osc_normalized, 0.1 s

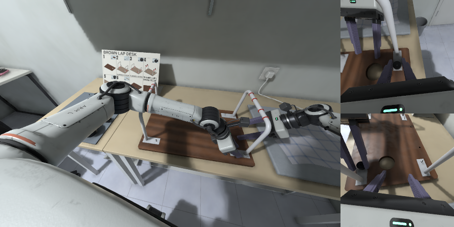R 609 -172 29, 3 67 -74, 100 -5 0, 80. L 478 -150 35, 21 -61 -76, -95 -31 -1, 33. Base. Head 22 45. Camera 144 31 501, 66 27 -70, 38 -93 0

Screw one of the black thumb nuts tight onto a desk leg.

[0.000, 0.000, 0.000, 0.000, 0.000, 0.000, -0.26, 0.025, 0.021, -0.005, 0.000, 0.000, 0.000, 0.49, 0.000, 0.000, 0.000, 0.000, 0.000]
